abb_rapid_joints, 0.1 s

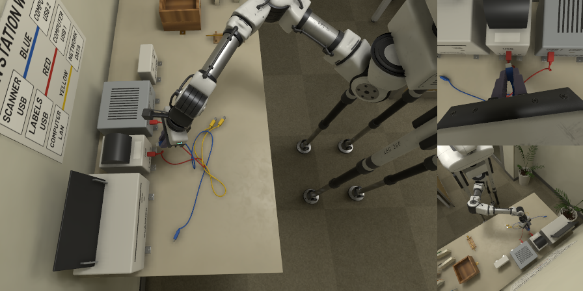R joints 39 109 -97 98 85 -61 50, 863 117 131, 49 11 -87, 24 -97 1, 15. Torso joints 558. Base. Camera 688 420 890, 0 -35 -94, -100 3 -2
MoveAbsJ [38.8,108.5,-96.7,97.7,84.6,-60.7,50.1], vmax, fine, tool0;
g_MoveTo 14.6;
Set_torso [557.9];
Set_base [0.0,0.0,0.0];

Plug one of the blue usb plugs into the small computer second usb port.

MoveAbsJ [43.4,107.3,-95.3,98.5,82.0,-64.7,55.7], vmax, fine, tool0;
g_MoveTo 7.6;
